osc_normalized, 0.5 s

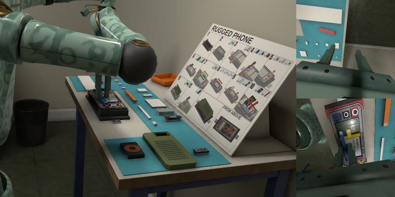R 417 -58 48, 0 -1 -100, 100 2 0, 14. L 502 291 112, 0 0 -100, 11 99 0, 58. Base. Camera 167 -1055 403, 35 88 -33, 94 -34 10

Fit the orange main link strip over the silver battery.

[0.261, 0.184, 0.093, 0.000, 0.000, 0.000, 0.62, 0.000, 0.000, 0.000, 0.000, 0.000, 0.000, -0.05, 0.000, 0.000, 0.000]
